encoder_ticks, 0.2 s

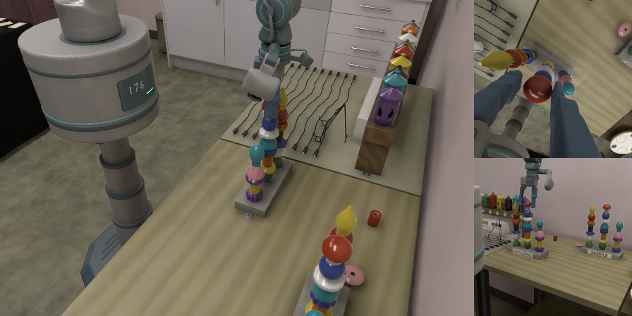R joints -2 43 107 0 30 164, 559 17 274, 0 0 -100, 30 -96 0, 54. Torso joints 412. Base. Camera 829 -688 731, -36 69 -62, 89 46 0
2028,2534,3268,2050,2390,3919,54,412,0,0,2048

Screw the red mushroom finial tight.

2027,2539,3257,2054,2392,3762,54,412,0,0,2048
